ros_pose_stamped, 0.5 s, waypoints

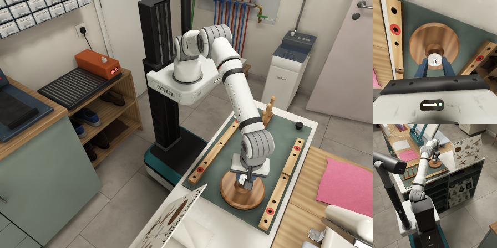R 626 -358 91, -8 13 -99, -87 -49 1, 36. Base. Camera 783 -826 820, -47 52 -71, 76 65 -2
pose: {position: {x: 0.6260, y: -0.3577, z: 0.0909}, orientation: {x: -0.860, y: 0.505, z: 0.068, w: 0.034}}
gripper: {position: 0.0359}
base: {forward: 0.0000, left: 0.0000, turn_left: 0.000}

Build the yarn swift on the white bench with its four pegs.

pose: {position: {x: 0.6265, y: -0.3576, z: 0.0782}, orientation: {x: -0.860, y: 0.505, z: 0.067, w: 0.034}}
gripper: {position: 0.0000}
